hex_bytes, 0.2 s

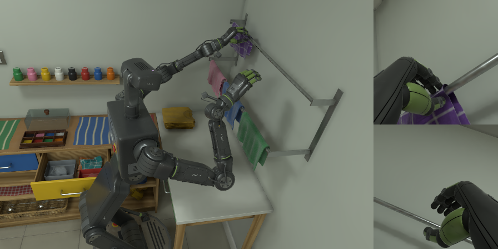R 325 523 1028, 80 9 59, 7 -100 5, 35, tips 15 22 124, 21 72 125, 4 72 125, -12 72 122, -28 75 110. L 372 493 1470, 96 13 23, -13 99 -3, 12, tips 14 -33 125, 22 -60 127, 4 -59 126, -13 -56 122, -28 -52 109. Base. Camera 1383, 6 60 79, 100 -10 0

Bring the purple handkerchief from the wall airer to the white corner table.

800800800800800800A12800800800800800800800800800800800800800800800800800800800800800FFC800800800800800800800800800800800800800800800800800800
